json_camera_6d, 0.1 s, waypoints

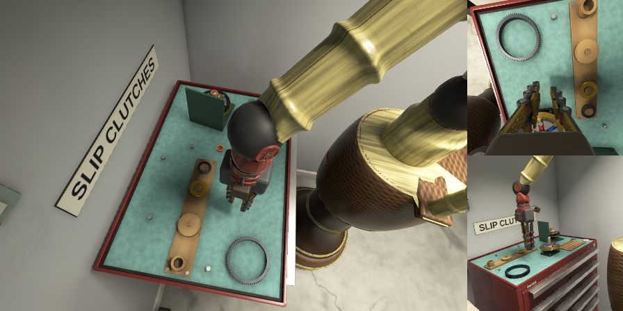R 12 108 543, -7 51 86, -96 -26 8, 22. Camera 609, 8 -51 -85
{"arm": {"position": [0.012, 0.108, 0.543], "rotation": [-0.259, 0.819, -0.512, -0.963, -0.257, 0.075], "gripper": 0.022}}

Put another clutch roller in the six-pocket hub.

{"arm": {"position": [-0.018, 0.170, 0.514], "rotation": [-0.288, 0.805, -0.518, -0.955, -0.284, 0.089], "gripper": 0.022}}
